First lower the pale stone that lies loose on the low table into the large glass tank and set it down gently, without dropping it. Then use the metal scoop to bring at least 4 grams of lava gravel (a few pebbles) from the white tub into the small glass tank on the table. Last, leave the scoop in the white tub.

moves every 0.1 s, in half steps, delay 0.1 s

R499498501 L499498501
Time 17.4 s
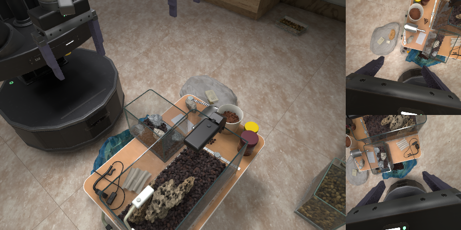C550 R441595371500600500433500426110e362520403 L508598447500600500433500426110e441522497

R499502501 L499502501
R499514499e501516499 L497514500e501516499
R499530499e501534499 L499528499e501534499
R497542500e500542500 L500540500e501542499
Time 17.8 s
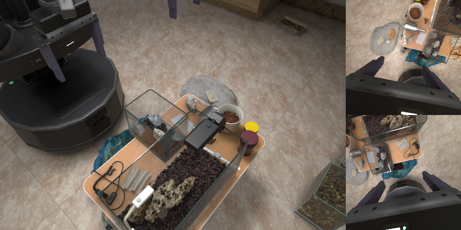C550 R441599371500600500433500426110e363524403 L508602446500600500433500426110e441525497

R499548501e500542500 L499550501e501542499
R499544501e501542499 L497546500e501542499
R497540500e501542499 L497540500e501542499
R497538500e500540500 L499536501e500540500
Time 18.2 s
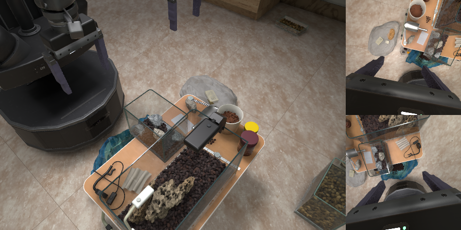C550 R441609371500600500433500426110e363533402 L508613446500600500433500426110e441535497

R497540500e501540499 L499538501e501540499
R500536500e503540500 L500536500e501540499
R500536500e503540500 L499536499e501540499
R499536501e500540500 L497536500e500540500
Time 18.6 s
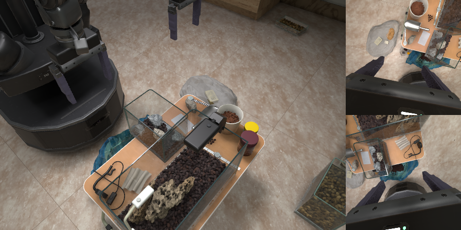C550 R441618371500600500433500426110e363542403 L508621446500600500433500426110e441543497

R497534500e500540500 L499534501e500540500
R497522500e500538500 L499522501e499538499
R499508501
hold
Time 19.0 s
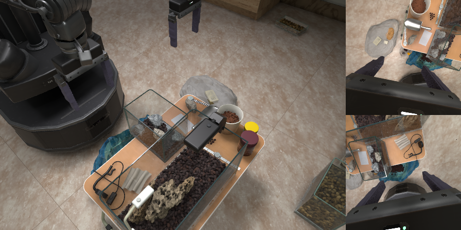C550 R440623371500600500433500426110e362549403 L508627447500600500433500426110e440550497

hold
hold
hold
R503500500500492497460 L502518496497504497460
R508502500500482492460 L503540489496508496460
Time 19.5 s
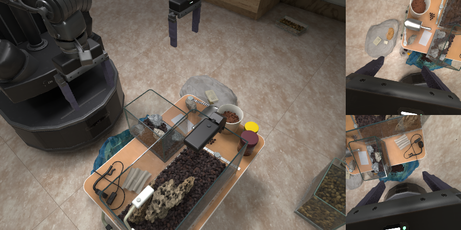C550 R441623371500600500434500425110e362548402 L508627446500600500433500426110e441550497

R515502502500470489460 L505562485493512496460
R521504505500460486460 L506584480490516493500
R527506505501452480460 L507602475488518490460
R527504505502446479468 L508610471485520487460
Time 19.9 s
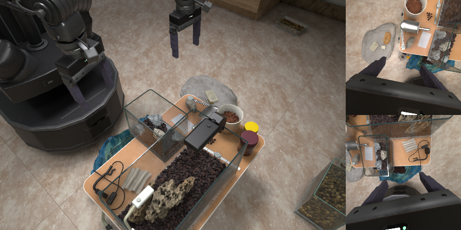C550 R445624372509600502456506411083e359548400 L509644442504600494425499433091e443552497

R528502507502444479500 L510616469483522488466
R528504507501446477500 L510612469485522490500
R528506507501446477500 L508600473486520488500
R528504507502444479500 L506584478488516490500
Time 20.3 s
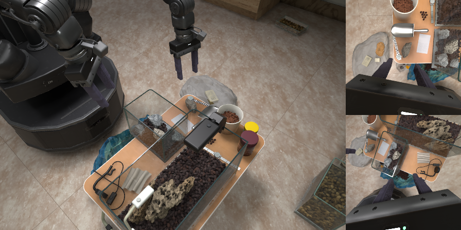C550 R451625373523597510498511401056e357549396 L512669436510598482415499447055e450559494

R527504508502444479500 L505560485490512493500
R525504509501446477500 L502536490495508494500
R525502509501446477500 L502516496
R525504509501446480500
